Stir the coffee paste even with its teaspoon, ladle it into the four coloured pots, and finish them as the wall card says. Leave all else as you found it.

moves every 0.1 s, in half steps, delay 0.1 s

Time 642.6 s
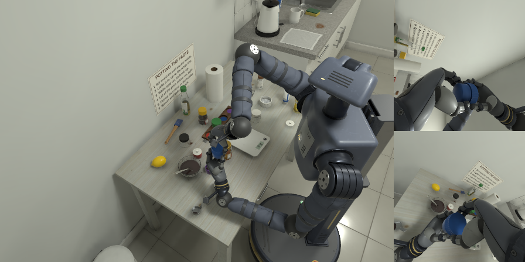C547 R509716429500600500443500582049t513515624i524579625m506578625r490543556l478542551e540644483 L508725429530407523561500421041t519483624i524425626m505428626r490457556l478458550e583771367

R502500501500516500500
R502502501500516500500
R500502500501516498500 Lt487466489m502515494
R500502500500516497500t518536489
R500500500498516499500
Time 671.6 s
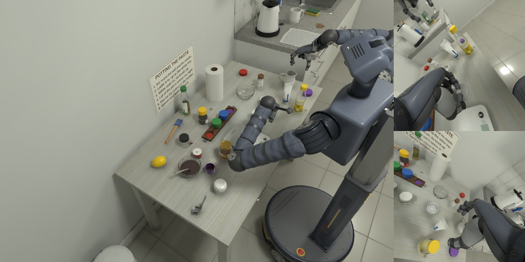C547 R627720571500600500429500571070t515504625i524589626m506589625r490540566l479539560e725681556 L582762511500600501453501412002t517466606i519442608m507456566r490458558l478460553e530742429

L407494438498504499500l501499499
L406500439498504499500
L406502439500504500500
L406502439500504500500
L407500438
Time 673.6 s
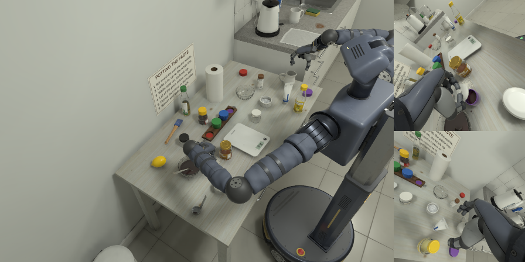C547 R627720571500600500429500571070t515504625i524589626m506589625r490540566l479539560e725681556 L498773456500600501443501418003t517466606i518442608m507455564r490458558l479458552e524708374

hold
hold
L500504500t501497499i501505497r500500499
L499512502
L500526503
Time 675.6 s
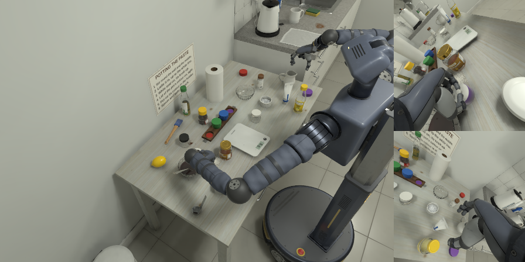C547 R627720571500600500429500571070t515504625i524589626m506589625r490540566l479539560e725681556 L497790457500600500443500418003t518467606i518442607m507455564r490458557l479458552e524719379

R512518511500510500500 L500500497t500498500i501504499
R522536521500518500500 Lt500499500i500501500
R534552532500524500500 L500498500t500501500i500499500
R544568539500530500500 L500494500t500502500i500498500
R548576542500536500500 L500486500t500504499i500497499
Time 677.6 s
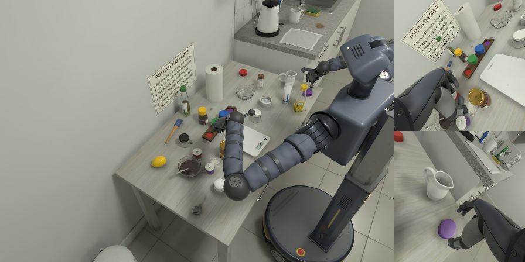C547 R662778601500600500509500600070t515504625i524589626m506589625r490540566l479539560e729693554 L519750480500600500552500414014t517474606i518433608m507457574r490460566l479461559e522710377

L505492506
hold
hold
R500504500
R501512498
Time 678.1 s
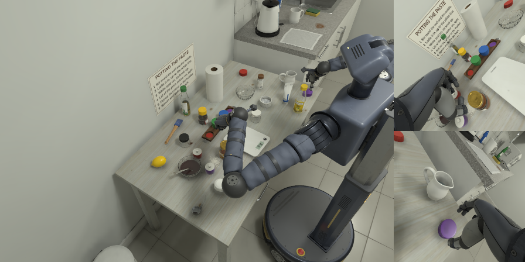C547 R662778601500600500509500600070t515504625i524589626m506589625r490540566l479539560e729693554 L520749481500600499557500418014t517474606i518433608m507457574r490460566l479461559e521713382

R501524498
R501534498
R501542498
R501546498
R498540499502500501500
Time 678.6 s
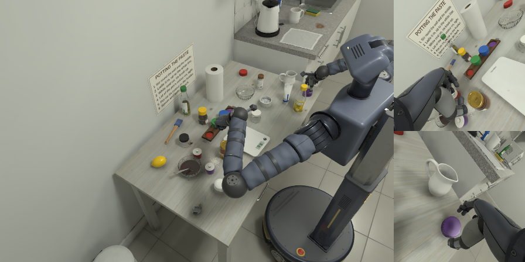C547 R662786600500600500509500600070t515504625i524589626m506589625r490540566l479539560e726695556 L520749481500600499557500418014t517474606i518433608m507457574r490460566l479461559e521713382

R500532500
R500522500
R500512500
R501506498
hold
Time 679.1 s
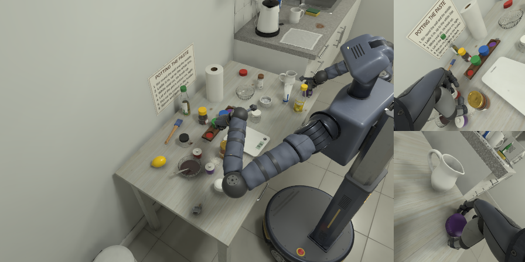C547 R662793600500600500509500600070t515504625i524589626m506589625r490540566l479539560e723697558 L520749481500600499557500418014t517474606i518433608m507457574r490460566l479461559e521713382

hold
Rt500504500i500496500m500496500
Rt500511500i500488500m500488500
Rt500511500i500488500m500488500
Rt500510500i500488500m500488500
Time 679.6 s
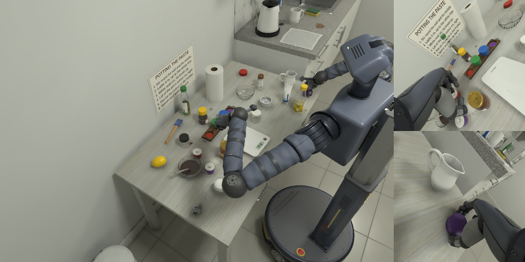C547 R662793600500600500509500600055t515511625i524581626m506581625r490540566l479539560e723697558 L520749481500600499557500418014t517474606i518433608m507457574r490460566l479461559e521713382

Rt500504500i499498500m500498500
Rt501519498i499494499m500494498r500501498l500500498
Rt502532493i498488497m500488496r500500497
Rt502535491i498484497m500485495r500500497l501500497
R500498500t502535491i498481497m500481495r500500497
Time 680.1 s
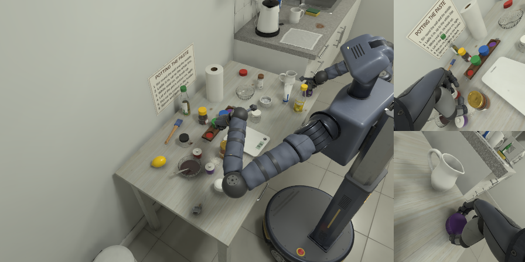C547 R662793600500600500509500600050t515514625i524579625m506579625r490540564l479539558e723697558 L520749481500600499557500418014t517474606i518433608m507457574r490460566l479461559e521713382

R500494500r500500497l501501497
R500486500i498480496r500500497
R500472500i498481496r500500497l500500498
R500462500t503535490r500501497l500500498
R500456500
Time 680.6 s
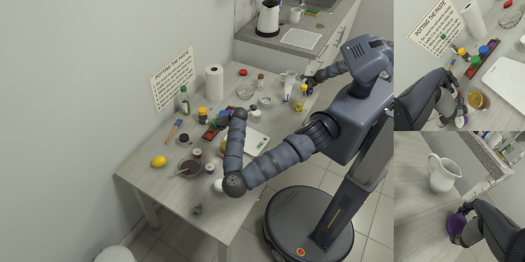C547 R662789600500600500509500600050t515514625i524578626m506579625r490540559l479540554e725696557 L520749481500600499557500418014t517474606i518433608m507457574r490460566l479461559e521713382

R500458500r500501498l500501498
R500468500
R500480500
Rr499501499l500501499
hold
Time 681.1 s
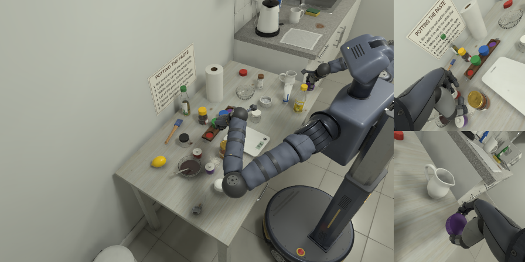C547 R662780600500600500509500600049t515514624i524578626m506579625r491541557l479541552e729694554 L520749481500600499557500418014t517474606i518433608m507457574r490460566l479461559e521713382

hold
R498494499
R498486499
R498474499
R498464496500498500500
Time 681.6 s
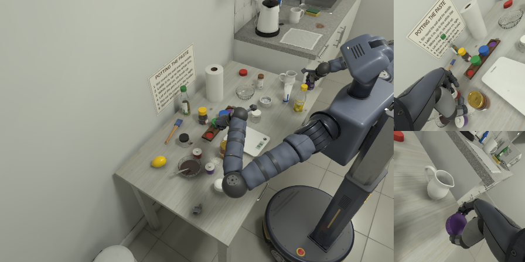C547 R662778600500600500509500600049t515514624i524578626m506579625r490542556l478542551e729694554 L520749481500600499557500418014t517474606i518433608m507457574r490460566l479461559e521713382

R491452491500492500500
R482442484500486500500
R474432478500480500500
R468430472500476500500
R468436472498476499500
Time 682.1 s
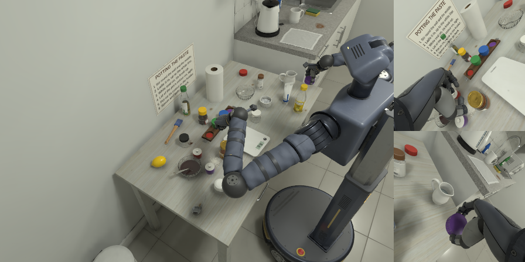C547 R657764596499600500497500600049t515514624i524578626m506579625r490542556l478542551e733692551 L520749481500600499557500418014t517474606i518433608m507457574r490460566l479461559e521713382

R472446475498480499500
R478462482500486500500t504535491r500501499
R487476491500490500500
R495488496
R498496499
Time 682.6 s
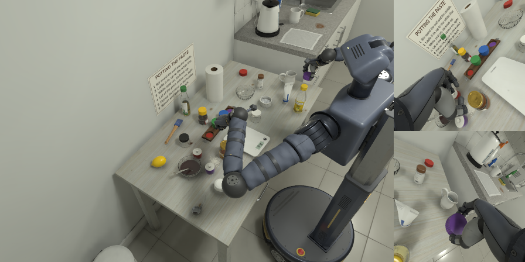C547 R651753592500600500482500598050t516514624i524578625m506578625r490543556l478542551e734691549 L520749481500600499557500418014t517474606i518433608m507457574r490460566l479461559e521713382

hold
hold
B501500499
B504500492
B510500480
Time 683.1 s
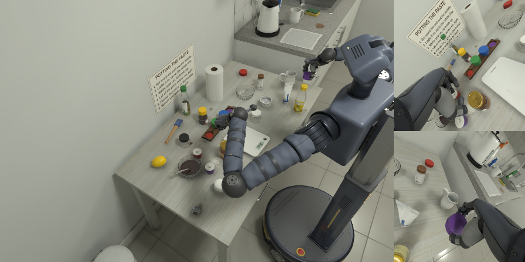C547 R652753592500600500483500599050t516514624i524578625m506578625r490543556l478542551e734691549 L520749481500600499557500418014t517474606i518433608m507457574r490460566l479461559e521713382

R502502501 B518499466
R502502504 L500502507 B525499455
B530499448
R500502503 B533499441
B536498434
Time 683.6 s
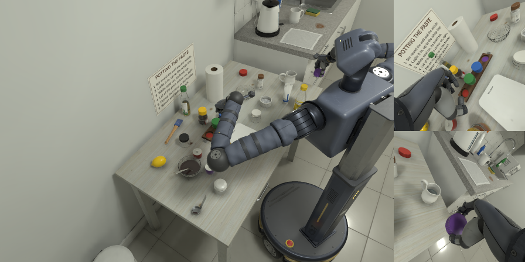C547 R672753598500600500500500600049t516514624i524578625m506578625r490543556l478542551e745691543 L523749513500600499542500409014t517474606i518433608m507457574r490460566l479461559e508714411

B537498430
L503498502 B535498432
B532499437
B529499445
L499498494 B524499454
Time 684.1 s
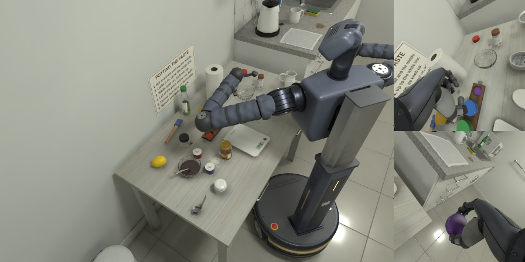C547 R702753603500600500526500597049t516514624i524578625m506578625r490543556l478542551e758691530 L536749559500600499517499402014t517474606i518433608m507457574r490460566l479461559e496714464

L498500496 B517500466
R498498499 B509500481
B503500494
R497496498 L497498493 B499500502
B498500510
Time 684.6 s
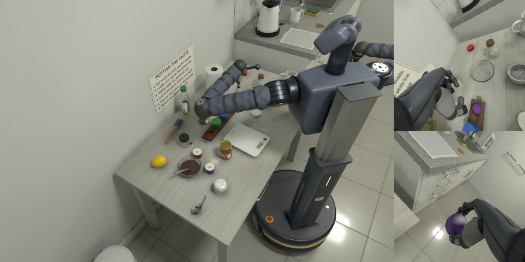C547 R711753603500600500533500594049t516514624i524578625m506578625r490543556l478542551e763691525 L543749572499600499509499400014t517474606i518433608m507457574r490460566l479461559e494714486

B498500517
B497500525
R497500500 L497500500 B496500533
B496500540
Rt502536491 B496500546
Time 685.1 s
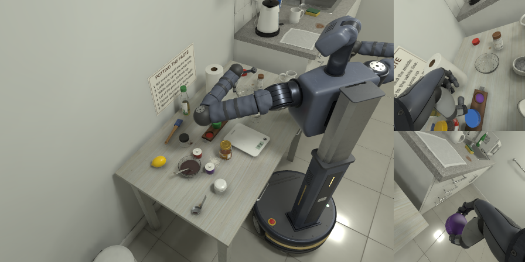C547 R699753608500600500525500597049t516514624i524578625m506578625r490543556l478542551e758691534 L534749562500600499518499402014t517474606i518433608m507457574r490460566l479461559e494713474

R499500502 B495500553
L500500500 B494500559
B494500564
L500500497 B494500569
R498498499 B493500573
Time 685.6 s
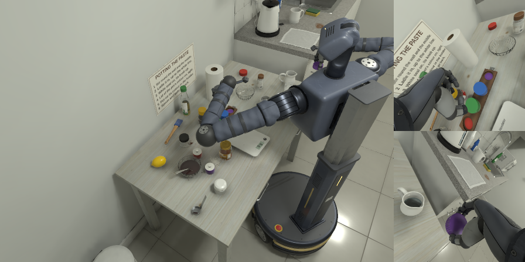C547 R669753617500600500504500600049t516514624i524578625m506578625r490543556l478542551e744691556 L518749536500600499539500408014t517474606i518433608m507457574r490460566l479461559e497713443

L498500499500498500500 B492500577
B492500580
B492500582
B492499584
B492499586
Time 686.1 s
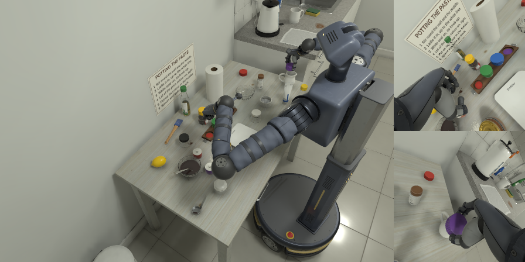C547 R627753617500600500475500597049t516514624i524578625m506578625r490543556l478542551e716691580 L505749496500600499564500423014t517474606i518433608m507457574r490460566l479461559e512713402

B492499586
B492499585
B492499585
B492499584
B492499582
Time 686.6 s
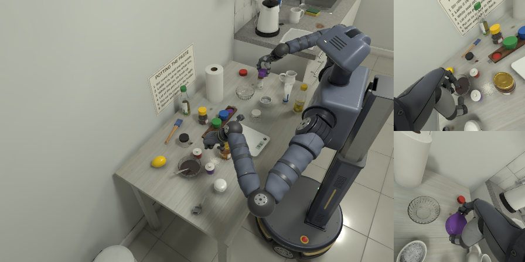C547 R583753604500600500446500584049t516514624i524578625m506578625r490543556l478542551e679691597 L505749451500600499585500448014t517474606i518433608m507457574r490460566l479461559e542713363

B492499579
B493499576
B493499572
B494499567
B494499562
